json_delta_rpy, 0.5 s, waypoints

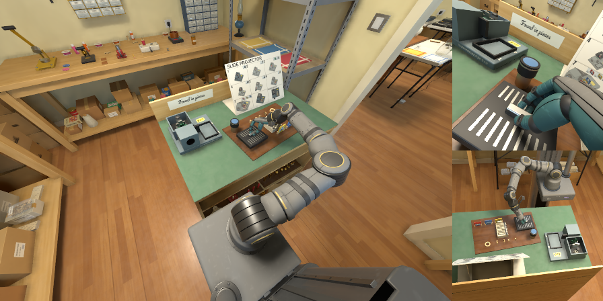R 425 -295 61, -4 40 -91, 100 10 0, 9, tips 13 29 105, 20 51 106, 5 51 105. Base. Camera 4 119 640, 53 -31 -79, -51 -86 0

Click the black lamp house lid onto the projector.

{"arm": {"position": {"x": 0.2, "y": -0.3, "z": 34.2}, "grip": 0.00, "thumb": {"thumb_x": 1.7, "thumb_y": 17.7, "thumb_z": -6.0}, "index": {"index_x": -1.2, "index_y": -8.9, "index_z": -2.9}, "middle": {"middle_x": -0.5, "middle_y": -8.0, "middle_z": -3.2}}, "base": {"forward": 0.0, "left": 0.1, "turn_left": 0.0}}
